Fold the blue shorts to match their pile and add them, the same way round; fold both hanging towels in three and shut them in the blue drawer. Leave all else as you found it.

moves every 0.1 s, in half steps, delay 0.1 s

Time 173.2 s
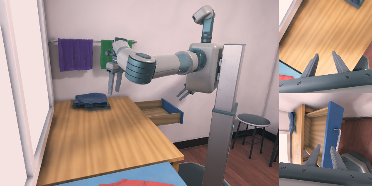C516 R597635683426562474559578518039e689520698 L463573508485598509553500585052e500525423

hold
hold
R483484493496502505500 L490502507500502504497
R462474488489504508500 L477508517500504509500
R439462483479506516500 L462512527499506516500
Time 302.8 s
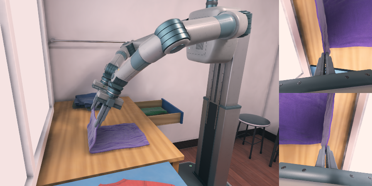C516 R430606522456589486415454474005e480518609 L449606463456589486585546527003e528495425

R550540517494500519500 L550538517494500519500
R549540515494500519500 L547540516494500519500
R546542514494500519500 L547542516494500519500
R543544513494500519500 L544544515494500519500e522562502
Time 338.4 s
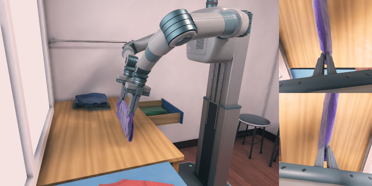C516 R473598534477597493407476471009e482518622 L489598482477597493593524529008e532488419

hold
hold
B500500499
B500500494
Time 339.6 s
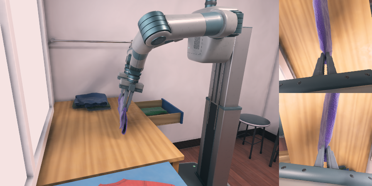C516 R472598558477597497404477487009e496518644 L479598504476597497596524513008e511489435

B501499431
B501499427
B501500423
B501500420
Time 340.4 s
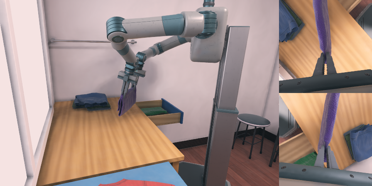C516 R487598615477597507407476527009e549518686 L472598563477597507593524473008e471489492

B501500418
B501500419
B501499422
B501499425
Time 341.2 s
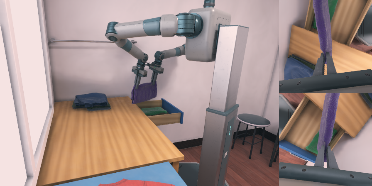C516 R534598668483597516430476568009e616518701 L495598629482597517569524432008e460489562

B501500453
B501500460
B500499468
B500499476
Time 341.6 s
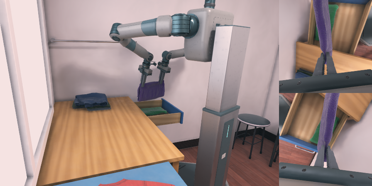C516 R552598678486597519441476577009e638518699 L508598646485597520559525423008e464489584

B500500483
B500501491
hold
hold
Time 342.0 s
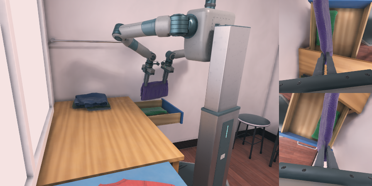C516 R559598682487597520445476580009e646518697 L514598652486597520554525420008e466489592

R501498497500502500500
R502498499
hold
hold
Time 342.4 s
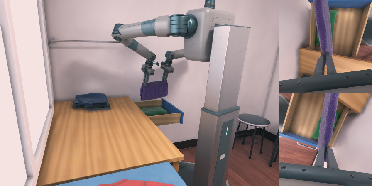C516 R558598681487597520445476580009e646518697 L513598651486597520555525420008e466489592

hold
R501498497500500500500 L501498497500500500500
hold
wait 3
R504504491501504502500 L500504496501504502500
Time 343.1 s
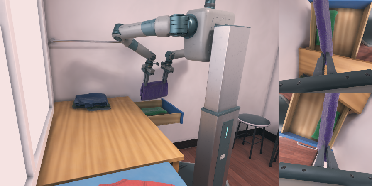C516 R559598681487597519445477580009e646518697 L513598651486597520555524420008e466489592

R506510481503508501500 L500512491501508502500
R509518470503512501500 L501518488503512501500
R511522465503514501500 L500522487503514501500
R512528459505516502500 L499526485504518503500
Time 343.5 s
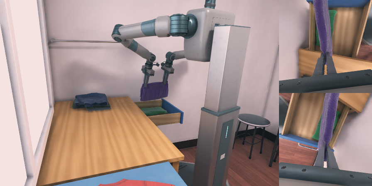C516 R559600679487597521448475582009e646520697 L513600650487597522552525418008e465490591

R513530457506518503500 L501530484504520503500
R514534454506520503500 L501532484505520504500
R513532452505520504500 L501532484505520502500
R514534454505520502500 L501534484505520502500
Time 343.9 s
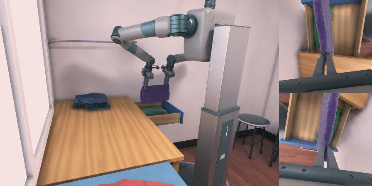C516 R561605672488596525457472586009e644526694 L513606648488596525543528414008e464493589

R513536457505520502500 L499536485505520502500
R511540465505516502500 L500540487505516504500e498540483
R510546472506512503500 L500544491505512504500e499556476
R508550485506508503500 L502548495506508503500
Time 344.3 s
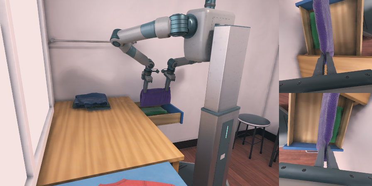C516 R563611665490595528465470589009e642534689 L513611646490595528535530411007e463498586

R504554491506504503500 L501552497508504502500
R501556497506502503500 L499556498509502504500
R502558499506500503500 L498558501507502505500
R501558502506500503500e497524481 L498560501506502503500
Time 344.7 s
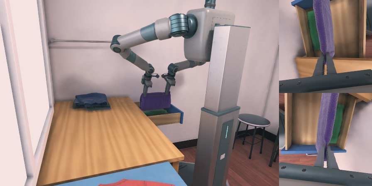C516 R563620664489594532469466589009e642540685 L512620646489594532532534411007e464508583

R501560502506502503500e495524482 L499558503506502503500
R501558502506502503500 L499558503
R501560502 L501558502505500502500
R502558499 L502558499
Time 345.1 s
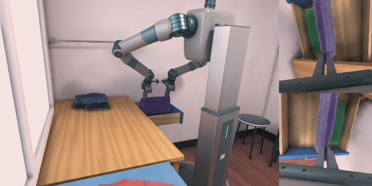C516 R563632664488593535470463588009e641544682 L512632646488593535531537412007e466516582

R502558499503500501500 L501558497504500503500e521542500
R504556491503500501500 L502556492e520540499
R506552486 L506554486e519538497
R510548477 L508550477
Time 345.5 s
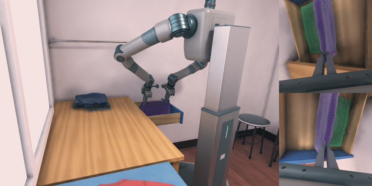C516 R563642664488592536469462587009e641549679 L512642646487592536531538413007e470524581

R512546471 L511548469
R514546463500500500500 L513544464500502500500
R515546460 L515544460
R517544459498500501500 L514544459
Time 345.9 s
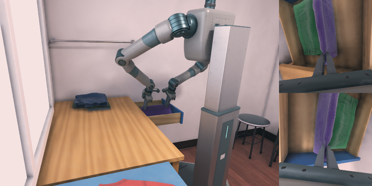C516 R565650659488592536469462587009e641553674 L514650641487593536531538413007e472530579

R517544459497502499500 L516544458498500501500
R516542458 L516542458497500499500
R517542455495500498500e496520475 L516540458496500500500
R518540457e497518477 L517540455495500498500
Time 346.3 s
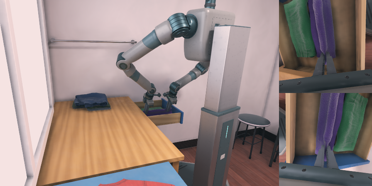C516 R567657653488593535469463588009e641558669 L516657635488593535531537412007e474536575

R516538458495500498500 L517540455
R517538459 L516538458495502498500
R514534463496502500500 L514534463
R514530467495502498500 L513530468495502498500
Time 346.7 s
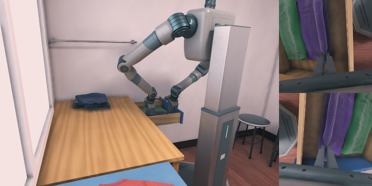C516 R570664645489594532468466589009e641562665 L519664627489594532531534411007e476541572

R513526473 L511526474
R507516483 L507516483497500499500
hold
R503502496
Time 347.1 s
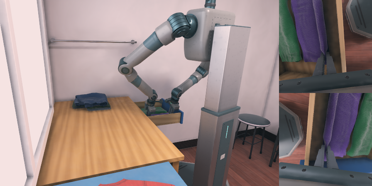C516 R571668641490595530469468589009e641564662 L520669623490595530532532411007e478544571

hold
L501498497498502501500
hold
hold
hold
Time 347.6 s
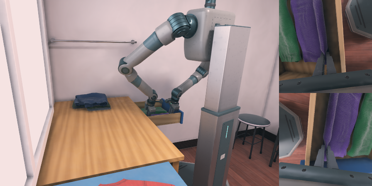C516 R571668641490595530469468590009e641564661 L520668623490595530531531410007e478544571

R503498496492500498510 L503498496495500498510
R505498493486500496520 L503498494488500495521
R505498493484500495500 L505496493484500495500e500486521
R504496491483500493500 L505496493481500494500e500488518
R504496491483500493500 L506494490481500494500e500492513
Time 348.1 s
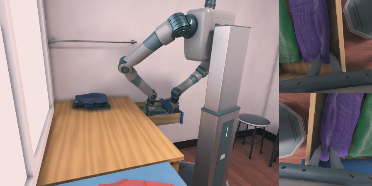C516 R572668640491597525468474591029e641563663 L521668622492596525532526409028e477542573

R506494490483500493500 L505494488483500493500e500492513
R507496487481500494500 L506496486483500493500e499492512
R506494486481500494500 L506496486484500495500e502494512
R504496486483500493500 L506496486483500493500e502492517
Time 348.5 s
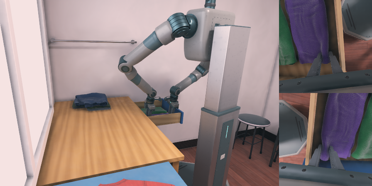C516 R573668638495599515467484593029e641561665 L521668620495599515533516407028e477541574

R504494486484500495500 L507494487483500493500
R505496488484500495500 L505494488483500493500
R507494487483500493497 L505494488483500493497
R507494487483500493496 L504494486484500495509
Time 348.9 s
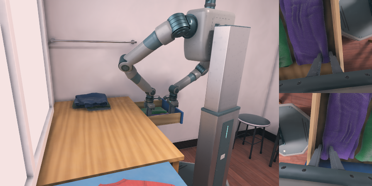C516 R573667636498600505467495594029e641560667 L522667618499600505533505406029e477539577

R504494486483500493500 L506496486484500495500e507498514
R504496491486500496503 Le506502508
L503496494492500498500
hold
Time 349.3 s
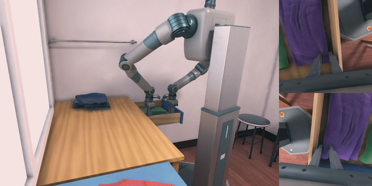C516 R574667635502600495467505594028e640559668 L523667617501600496533496406028e478538580

L502498499
hold
hold
hold
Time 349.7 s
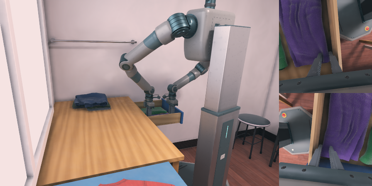C516 R574667634502600494467506594028e641559669 L523667616502600494533494406028e478538580

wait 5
R501486497 L500486500
R501472497503500501500 L500472500
R499452498e501480522 L500452500503500501500
R500438500 L502438499
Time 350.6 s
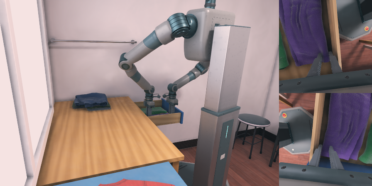C516 R574665634502600494467506594028e641558669 L523665616502600494533494406028e478537580

R500426500503500501500 L502426499503500501500
R501420502503500501500 L499418503503500501500
R498416505505500502500 L497414504505500502500
R499414507505500502500 L499412507505500502500
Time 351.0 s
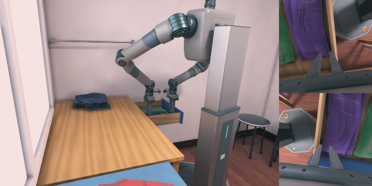C516 R574652635501600496467504594028e642554674 L523652617501600496533496406028e472531579

R497414506508500502500 L499414507505500502500
R498414508508500502500 L498414508506500503500
R498418508508500502500e493466526 L498418508506500503500e474450498
R498424508 L498424505506500503500e477452499
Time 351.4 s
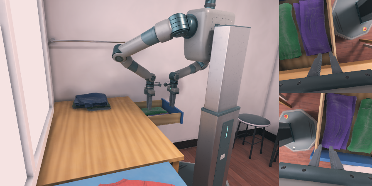C516 R573638636499600501467499594028e643549678 L522638618500600500533500406028e467523577

R500436504505500502500 L498436505505500502500
R500450504 L499450503
R501468502 L501468502
hold
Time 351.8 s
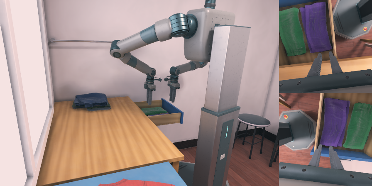C516 R573628637498600503467496594028e642545682 L522628619499600503533503406028e463516576

L502494499
hold
hold
R510502511 L496494493500500500503
R519504526499498503503 L492490489500500500506
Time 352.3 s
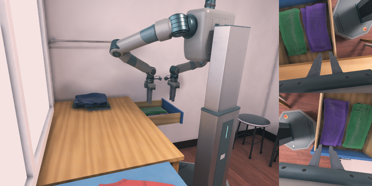C516 R573627637499600504467496594028e642544683 L522627619499600503533503406028e463515576

R528506544497498506500 L484484483
R533506553496500509500 L481480481501500502505
R539508561494500510500 L476476476
R542510566494500510504 L475474475500502500505
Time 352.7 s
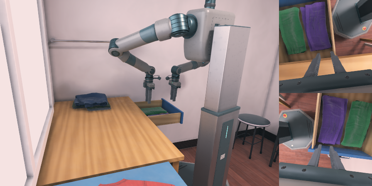C516 R576628643496600502466497594031e649542685 L519625617499600503533503406039e461513574

R545510571494500510500 L472472472
R543510572494500510500 L472472472500500500504
R544512574494500510500e577460513 L471472470
R543514572494500510504e572460512 L471472470500500500505
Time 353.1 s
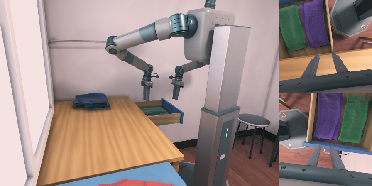C516 R583630655490600499467498594035e664536688 L515620613499600503533504406048e457509568

R543520572495500512500 L469472467
R542526566495500512500 L468474460500500500506
R538536564497500511500 L467476454
R534546556496500509500 L464478449500500500507
